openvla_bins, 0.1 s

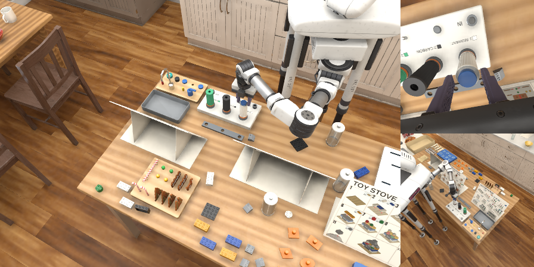R 213 -157 1606, 8 56 82, 88 35 -32, 45. Base. Camera 2249, -8 -56 -82

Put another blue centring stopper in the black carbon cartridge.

127 125 125 128 128 126 104 128 128 128
